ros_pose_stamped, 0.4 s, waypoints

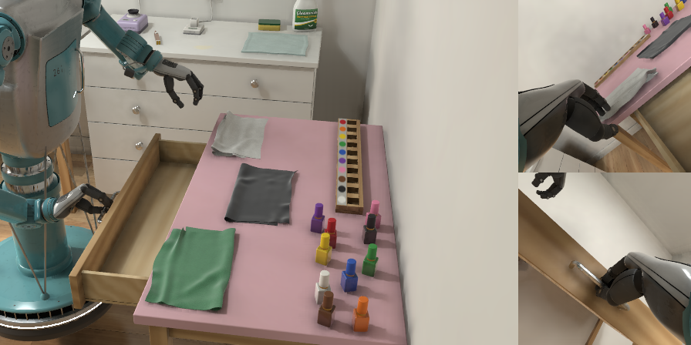R 349 -238 677, 94 1 -34, 34 0 94, 0, tips 15 43 123, 21 49 124, 5 44 123. L 475 102 839, 31 1 -95, -95 -1 -31, 29, tips 15 -24 124, 21 -69 125, 4 -69 125. Base. Camera 875 -1483 1560, -10 86 -51, 99 13 3
right_pose: {position: {x: 0.3487, y: -0.2376, z: 0.6772}, orientation: {x: 0.577, y: 0.581, z: 0.407, w: 0.405}}
right_gripper: {position: 0.0000}
right_thumb: {thumb_x: 0.0149, thumb_y: 0.0426, thumb_z: 0.1227}
right_index: {index_x: 0.0213, index_y: 0.0485, index_z: 0.1238}
right_middle: {middle_x: 0.0049, middle_y: 0.0442, middle_z: 0.1229}
left_pose: {position: {x: 0.4755, y: 0.1022, z: 0.8394}, orientation: {x: -0.702, y: 0.694, z: -0.110, w: 0.113}}
left_gripper: {position: 0.0294}
left_thumb: {thumb_x: 0.0151, thumb_y: -0.0244, thumb_z: 0.1243}
left_index: {index_x: 0.0210, index_y: -0.0690, index_z: 0.1252}
left_middle: {middle_x: 0.0045, middle_y: -0.0686, middle_z: 0.1249}
base: {forward: 0.0000, left: 0.0000, turn_left: 0.000}

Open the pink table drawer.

right_pose: {position: {x: 0.2978, y: -0.2382, z: 0.6770}, orientation: {x: 0.577, y: 0.583, z: 0.406, w: 0.404}}
right_thumb: {thumb_x: 0.0206, thumb_y: 0.0752, thumb_z: 0.1045}
right_index: {index_x: 0.0183, index_y: 0.0265, index_z: 0.1108}
right_middle: {middle_x: 0.0050, middle_y: 0.0362, middle_z: 0.1179}
left_pose: {position: {x: 0.4752, y: 0.1022, z: 0.8397}, orientation: {x: -0.702, y: 0.694, z: -0.111, w: 0.113}}
left_gripper: {position: 0.0293}
left_thumb: {thumb_x: 0.0151, thumb_y: -0.0245, thumb_z: 0.1243}
left_index: {index_x: 0.0215, index_y: -0.0690, index_z: 0.1253}
base: {forward: 0.0003, left: 0.0001, turn_left: 0.000}
